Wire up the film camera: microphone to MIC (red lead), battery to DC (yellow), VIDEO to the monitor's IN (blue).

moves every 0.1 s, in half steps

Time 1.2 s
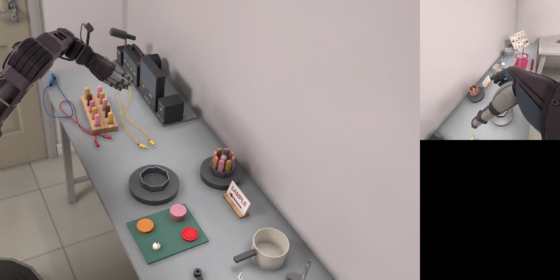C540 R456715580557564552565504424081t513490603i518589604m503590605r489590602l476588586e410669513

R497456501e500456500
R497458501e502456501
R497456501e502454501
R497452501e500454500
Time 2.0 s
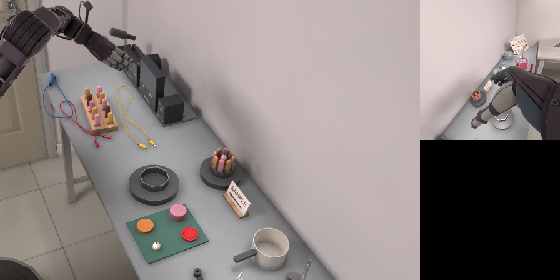C540 R455698580557564552565504424081t513490603i518589604m503590605r489590602l476588586e410651513

R497456501e500456500
R497456501e500458500
R496460500e502458501
R496468500e503460504
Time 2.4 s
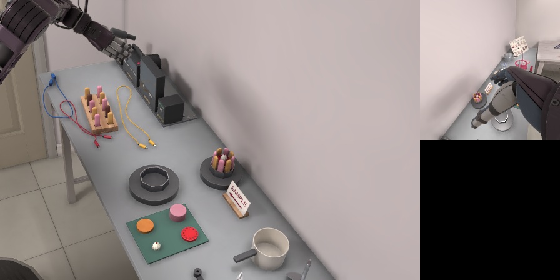C540 R455689580557564552565504424081t513490603i518589604m503590605r489590602l476588586e410642513

R497482501e503474504
hold
hold
hold
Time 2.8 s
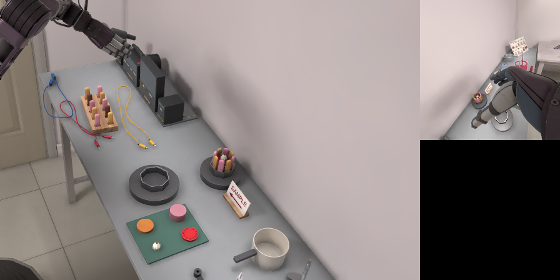C540 R456688580557564552565504424081t513490603i518589604m503590605r489590602l476588586e410639514

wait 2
R495500502
R494508503502500505500
R494520508502500513500
R491534513505500521500
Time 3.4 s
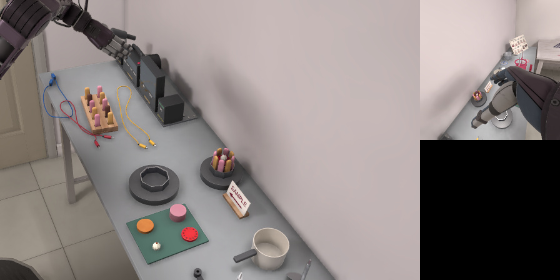C540 R455690581555565552564507424081t513490603i518589604m503590605r489590602l476588586e411639514

R486546518508500527500
R480558521511500535500
R476566524514500543500
R469572529516500551500
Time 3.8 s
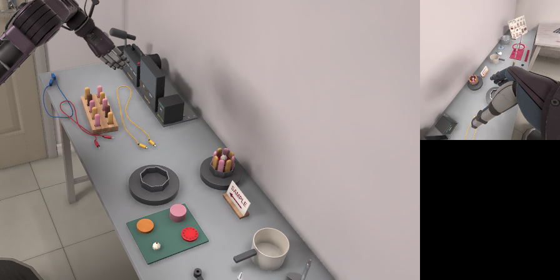C540 R451702585539572557560526425081t513490603i518589604m503590605r489590602l476588586e417645515

R463576532520502558500
R457576534523506564500
R454572537526510570500
R451566538531514575500
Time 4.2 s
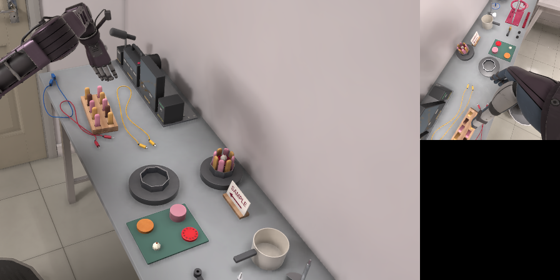C540 R443717592510573567538560429081t513490603i518589604m503590605r489590602l476588586e427655515

R455556539535518579500
R463544541538526583500
R477530540540534587500
R489516539543542590500
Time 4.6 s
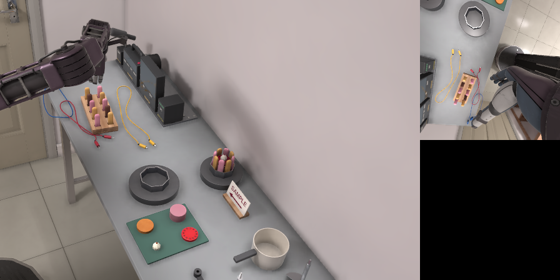C540 R435726601487552584485583446081t513490603i518589604m503590605r489590602l476588586e436672512

R498500538542548592500
R498484538540556596500
R497468537535560602500e519594467
R498458535528560607500e513596471
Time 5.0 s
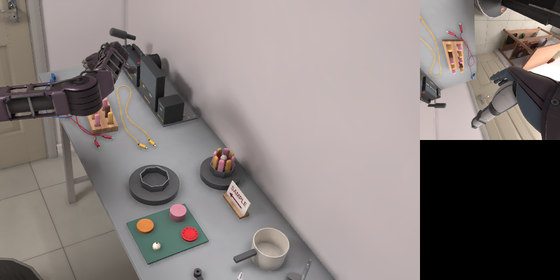C540 R435723609498521598422561485081t513490603i518589604m503590605r489590602l476588586e442690506

R505452530522556613500
R513452523517552615500e500594482
R504450522512542615500e494598490
R479448527508528610500e488594510
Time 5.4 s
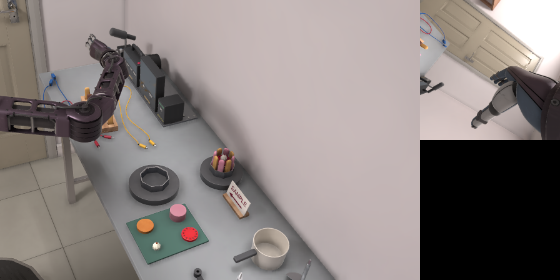C540 R438713614520518596403488522081t513490603i518589604m503590605r489590602l476588586e442708503

R450440535510512607500e482588529
R440430532512502603500e476588537
R450422519517496606500e467594541
R475416500521494610500e459596535
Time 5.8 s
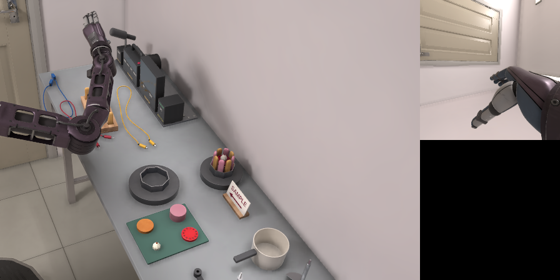C540 R429701620509523597438425523081t513490603i518589604m503590605r489590602l476588586e438725509

R505420478527494613500e450600530
R534426457534492617500e443602522
R562440433543494617500e433604517
R592472415547510608500e417608513
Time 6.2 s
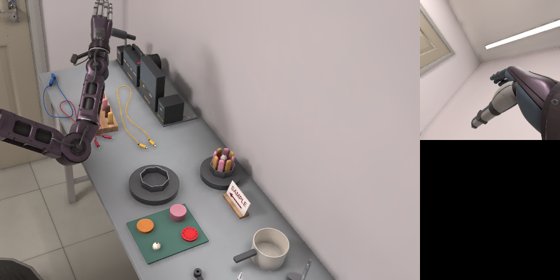C540 R435686612493502600510401503081t513490603i518589604m503590605r489590602l476588586e428743513

R594526423534542572500e405604509
R569566455507564526500e411584510
R534580486479566496500e429560510
R518580500464560486500e442544508
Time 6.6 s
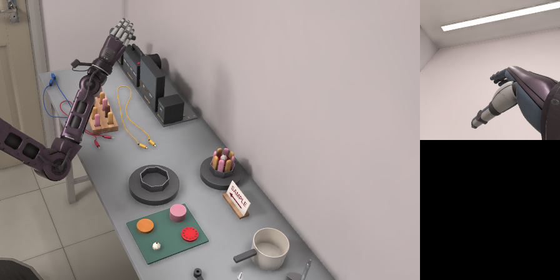C540 R451695602528495596535407485081t513490603i518589604m503590605r489590602l476588586e412760514

R512582499458554485500e446538503
R510586494453550487500e448532500
R513592484449546489500e449532494
R528608463443546497500e448532484
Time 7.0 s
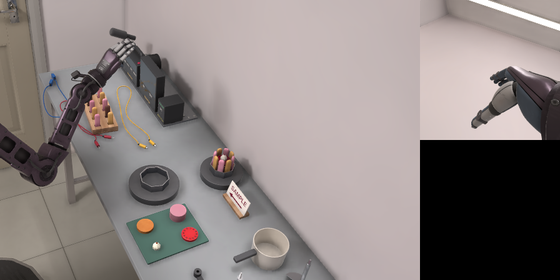C540 R456714600560519578524403505081t513490603i518589604m503590605r489590602l476588586e402767514

R555644421435552511500e442536465
R582682360432560527500e437536440
R589700305434564540500e438530420
R572688276442562546500e443522414
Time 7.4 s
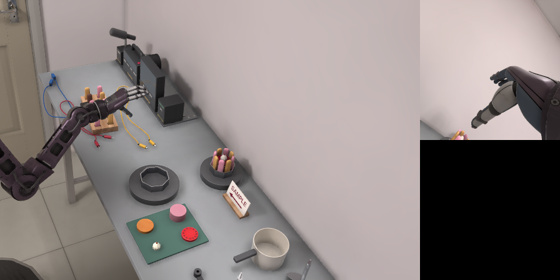C540 R471748574575556535546417533081t513490603i518589604m503590605r489590602l476588586e390773503

R543664267446558546500e447514416
R518640272451552542500e450506422
R496614283455548539500e455500427
R481590296458544537500e460496434
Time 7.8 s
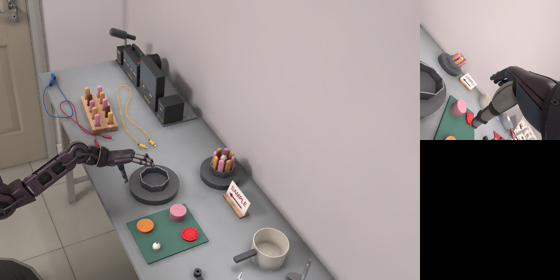C540 R475779527558580486579448533081t513490603i518589604m503590605r489590602l476588586e380775487

R469570312463538532500e464494440
R465550335467532528500e467490447
R463536359474528525500e474490455
R464524379477524522500e479488462
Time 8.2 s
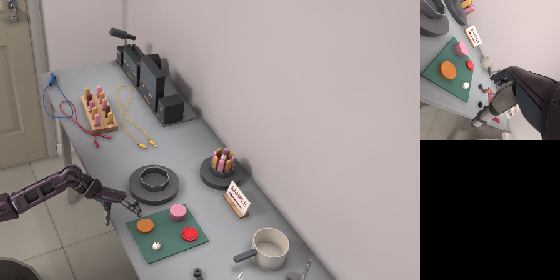C540 R468791492535583457593473523081t513490603i518589604m503590605r489590602l476588586e372773475

R468516402479520518500
R474508425484516514500
R480504447488512510500
R487500468495508506500
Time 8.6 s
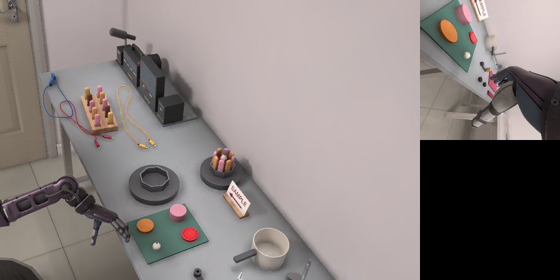C540 R462793475520581445598485514081t513490603i518589604m503590605r489590602l476588586e369771470

hold
R498500499
R499500502498500499500
hold
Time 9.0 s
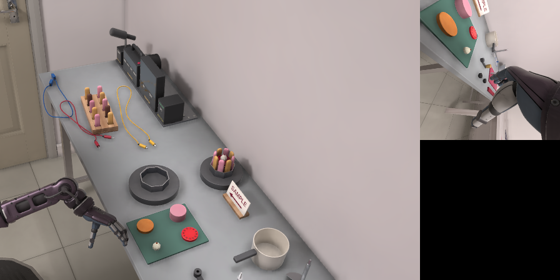C540 R461793473519580444598486513081t513490603i518589604m503590605r489590602l476588586e369771469

hold
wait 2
R500498504
R499498506
hold
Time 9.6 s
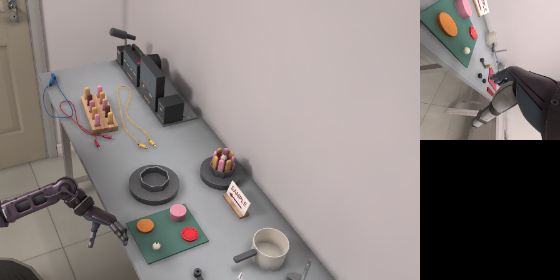C540 R461793473519580443598486513081t513490603i518589604m503590605r489590602l476588586e369771470

hold
R499500502
hold
B501501500
B504504501
B510510503
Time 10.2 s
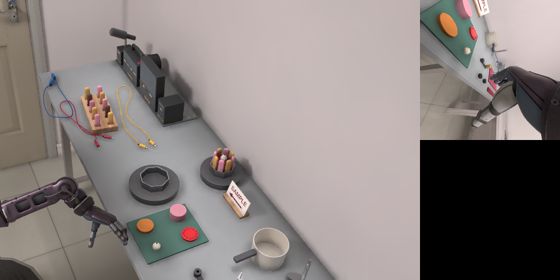C540 R461793474519580443598486513081t513490603i518589604m503590605r489590602l476588586e369771470

B516518506
B522524508
B527530509
B532535510
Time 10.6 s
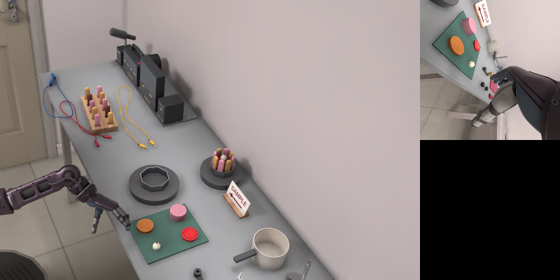C540 R461793489520580444598486515081t513490603i518589604m503590605r489590602l476588586e369771484

B537540512
B541545513
B544548514
B546551515
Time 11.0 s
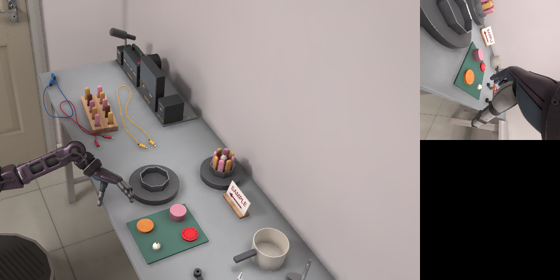C540 R460793518522580444597486518081t513490603i518589604m503590605r489590602l476588586e368771509

B548553516
B549555517
B550556517
B550556517
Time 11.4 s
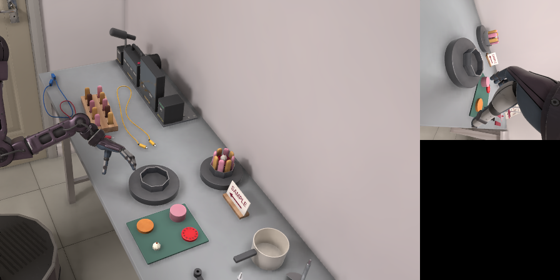C540 R457793554525580446596486523081t513490603i518589604m503590605r489590602l476588586e365771541

B550554516
B548552516
B546550515
B542547514
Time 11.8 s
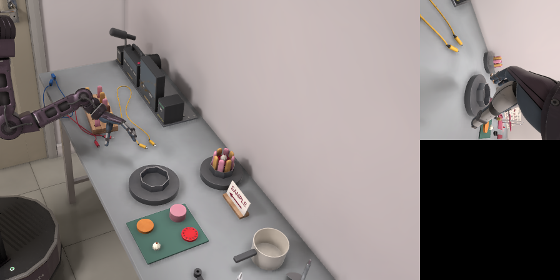C540 R453793590527580447595486527081t513490603i518589604m503590605r489590602l476588586e362771573

B538542512
B534537511
B529532510
B524526508
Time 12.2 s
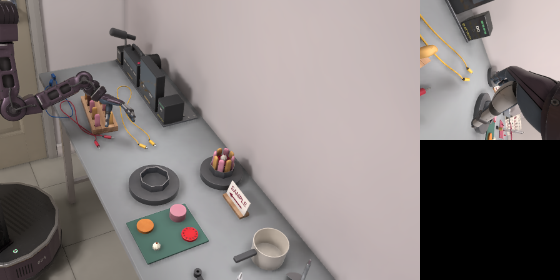C540 R449793616529580448594486531081t513490603i518589604m503590605r489590602l476588586e358771595

B518520506
B513514504
B507507502
hold
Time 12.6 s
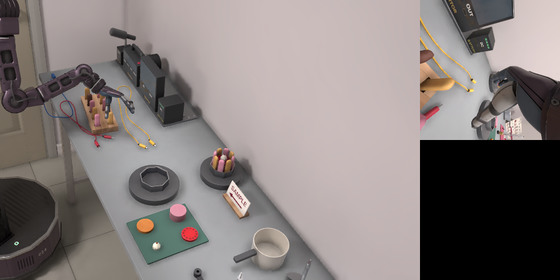C540 R447793626530580448594486532081t513490603i518589604m503590605r489590602l476588586e357771604

hold
hold
hold
hold
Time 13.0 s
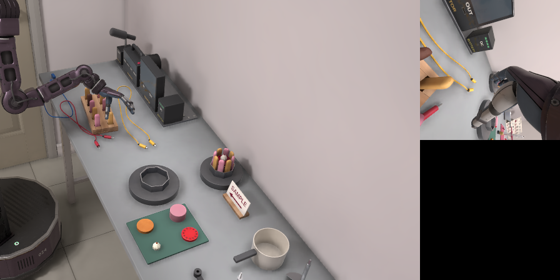C540 R447793625529580448594486532081t513490603i518589604m503590605r489590602l476588586e357771604

hold
hold
hold
hold
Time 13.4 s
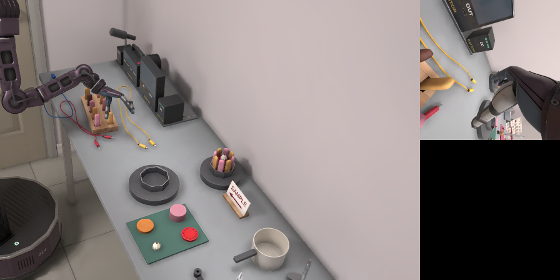C540 R447793625529580448594486532081t513490603i518589604m503590605r489590602l476588586e357771604

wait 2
Ri499500500m500493500r500498500
Ri497500500m500474495r500479500l501492504
Ri496500500m501455478r501453487l503466504
Ri496500500m502456461r502449465l506447487
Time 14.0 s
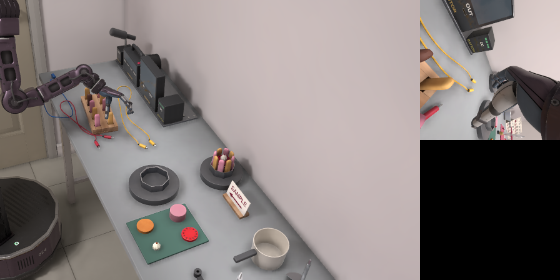C540 R447793625529580448594486532074t513490603i515589604m504564600r490568602l477578590e357771604

Rm501473463r502466457l505455465
Rm500490478r501488467l503476463
Rm501498492r501498484l500497477
Rl500500493
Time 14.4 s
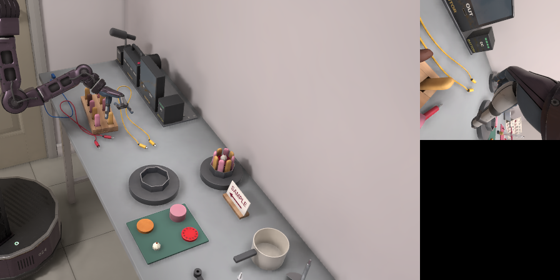C540 R447793625529580448594486532060t513489603i513588604m505537564r491534558l482532555e357771604

R494502499t500506501i500494501r500500497l500501495
R476512485495494502500t500510499i500488495m500500499
R452524470488486505500t500512495i500488492
R431534455485480508500t500513488i500491489e440470430
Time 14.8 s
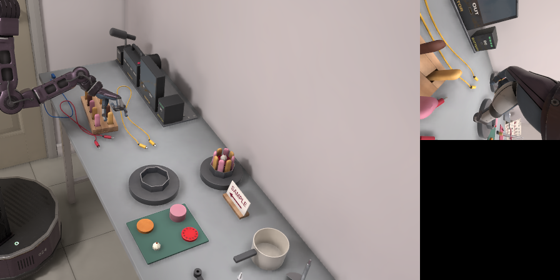C540 R442796623530579446593489536044t513499603i513575603m505537563r492534555l482533550e352770600

R422538450484478510500t500511488i500492489e443450411
R428536453484478510500t500511491i500490493e450448419
R443530463486482509500t501511496i501490496e458458446
R467518481t501510498i501491499e475480475
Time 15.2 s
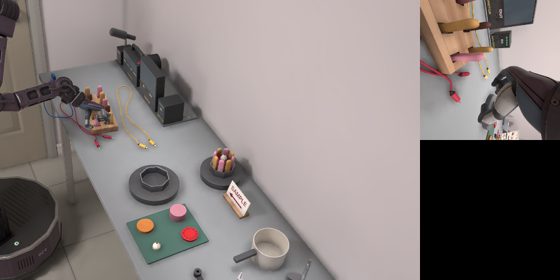C540 R429803613534575443587499550025t513513591i513564591m505537562r492534555l482533550e341761586

Rt501505499i501495500
R499500502498500499500
Rt500499500i500499500
hold
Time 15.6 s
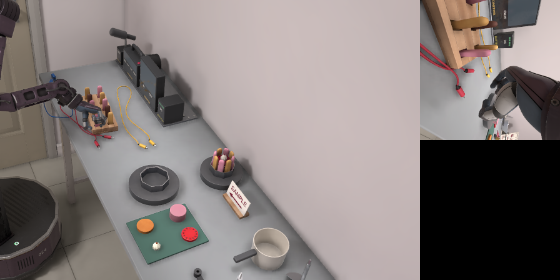C540 R427803612534574442586500551017t514518590i514559591m505537562r492534555l482533550e340760585

Rt500501500
Rt499500500i500499500
Rt500504499i501495498m500500499r500500499l501500499
Rt500501500i500499500m500499500r500499500l501500500
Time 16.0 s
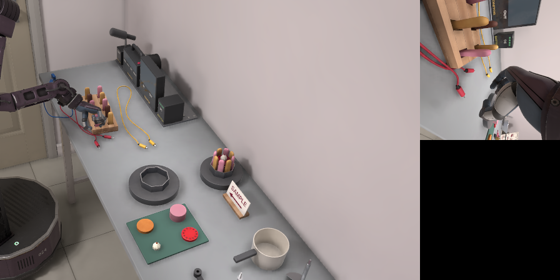C540 R427803612534574442586500551015t514519590i514556591m505537562r492534555l482533550e340760585

R499512502500498500500i500499500m500499500
R498534499t500503500i500498500m500500499r500500499l500500499e504498497
R500556496502496501500t500501500i500499500m500501500r500501500l500500501e510496494
R501568494500496500500t500503499i500497499m500501499r500501499l500500499e512502499
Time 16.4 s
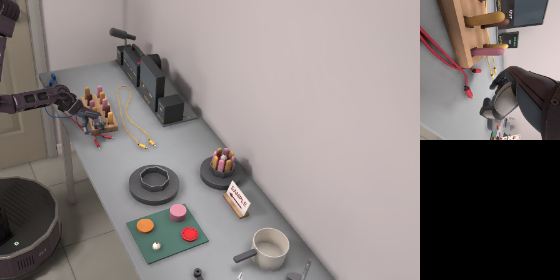C540 R427811611535574443585500553012t514521590i515555591m505537562r492534555l482533550e341760584

R500568496500496500500t500501500i500499500m500500501r500500501l500500501e505510512
R499556497t501503499i501497499m500500499r500500499l500500499
R499540502t500501500i500500501m500500501r500500501l500500501
R498526504t500500501
